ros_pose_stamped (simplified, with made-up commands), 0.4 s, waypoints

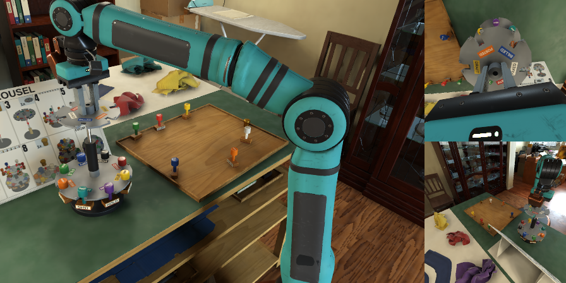R 597 310 1115, 0 -1 -100, -18 98 -1, 26. Camera -179 600 1523, 62 -58 -53, -65 -76 7
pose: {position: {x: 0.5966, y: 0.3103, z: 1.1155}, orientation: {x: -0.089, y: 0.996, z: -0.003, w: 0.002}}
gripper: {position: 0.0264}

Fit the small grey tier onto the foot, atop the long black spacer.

pose: {position: {x: 0.5932, y: 0.3205, z: 1.0960}, orientation: {x: -0.137, y: 0.991, z: 0.001, w: 0.001}}
gripper: {position: 0.0004}
